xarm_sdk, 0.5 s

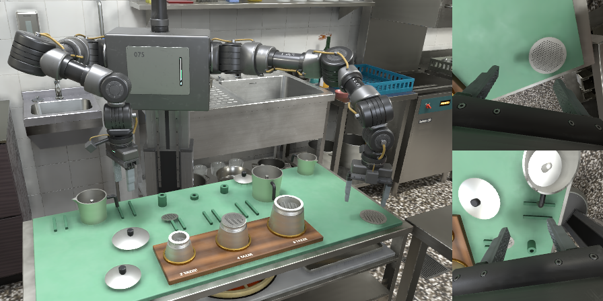R 470 -70 134, 0 0 -100, -77 -64 0, 65. L 487 657 89, 0 -1 -100, 26 96 -1, 95. Base. Camera 1535 187 727, -91 4 -41, 3 100 3
right.set_servo_cartesian([470.2, -70.1, 134.5, -179.9, -0.1, -50.4])
right.set_gripper_position(502)
left.set_servo_cartesian([486.5, 657.4, 89.4, -179.6, 0.3, 164.7])
left.set_gripper_position(737)
base.move(0.0, 0.0, 0.0)

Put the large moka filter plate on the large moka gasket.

right.set_servo_cartesian([470.4, -70.8, 134.3, -179.9, -0.1, -50.4])
left.set_servo_cartesian([470.9, 700.9, 66.5, -179.9, 0.0, 163.3])
